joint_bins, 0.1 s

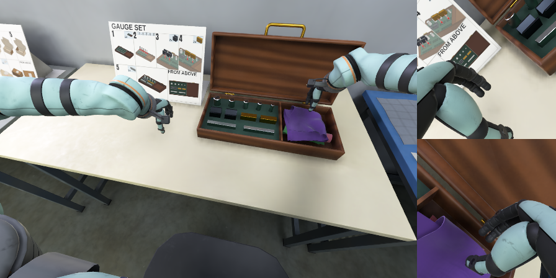R joints 102 50 -111 65 -97 50 -150, 669 -250 88, -14 1 -99, 99 -6 -14, 31, tips 13 18 105, 17 61 105, 3 61 105. L joints 78 81 -75 131 74 -79 102, 468 234 119, 0 0 -100, -100 -2 0, 56, tips 12 -5 105, 18 -74 105, 3 -73 105. Torso joints 238. Base. Head 11 46. Camera 140 17 514, 58 14 -80, 20 -98 -3

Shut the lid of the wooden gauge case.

133 132 126 137 122 126 137 96 128 128 128 128 128 128 128 128 128 128 128 128 128 128 128 128 177 128 128 128 128 128 128 128 128 128 128 128 128 128 128 128
